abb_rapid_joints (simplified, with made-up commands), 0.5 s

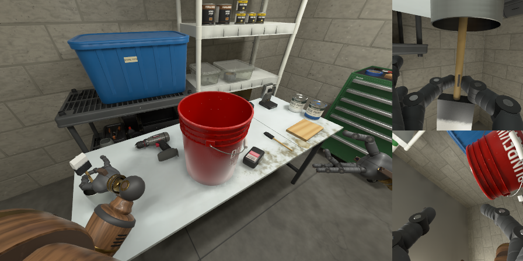R joints 21 41 78 -35 73 -54, 612 -335 1067, 35 88 31, -35 43 -83, 60, tips 0 -39 145, 23 102 129, 0 39 146, -23 102 130. L joints -13 18 130 -61 -101 -27, 371 513 916, 12 97 -23, -99 14 5, 3, tips 0 12 144, 23 -77 146, 0 -9 146, -23 -77 145. Torso joints 674. Head 15 38. Camera 134 22 1411, 76 21 -61, 26 -97 0
T_ROB_R: MoveAbsJ [21.1,41.3,78.1,-35.4,73.3,-53.7], v10, fine, tool0;
T_ROB_R: g_MoveTo 60.1;
T_ROB_R: Set_thumb [0.0,-39.2,144.8];
T_ROB_R: Set_index [23.0,102.4,128.9];
T_ROB_R: Set_middle [0.0,38.6,146.4];
T_ROB_R: Set_ring [-23.0,102.3,129.5];
T_ROB_L: MoveAbsJ [-12.6,18.3,130.3,-60.5,-100.6,-27.2], v10, fine, tool0;
T_ROB_L: g_MoveTo 2.6;
T_ROB_L: Set_thumb [0.0,11.7,143.6];
T_ROB_L: Set_index [23.0,-77.4,145.6];
T_ROB_L: Set_middle [0.0,-8.6,146.1];
T_ROB_L: Set_ring [-23.0,-77.4,145.1];
Set_torso [674.4];
Set_head [15.1,37.9];

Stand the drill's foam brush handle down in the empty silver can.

T_ROB_R: g_MoveTo 60.0;
T_ROB_R: Set_thumb [0.0,-39.6,144.8];
T_ROB_R: Set_index [23.0,102.5,128.9];
T_ROB_R: Set_middle [0.0,38.5,146.3];
T_ROB_R: Set_ring [-23.0,101.7,129.6];
T_ROB_L: MoveAbsJ [-15.4,15.3,124.2,-62.3,-95.3,-20.1], v150, fine, tool0;
T_ROB_L: g_MoveTo 0.0;
T_ROB_L: Set_thumb [0.0,-6.6,134.1];
T_ROB_L: Set_index [23.0,-77.3,145.6];
T_ROB_L: Set_middle [0.0,19.9,129.9];
T_ROB_L: Set_ring [-23.0,-77.9,145.0];
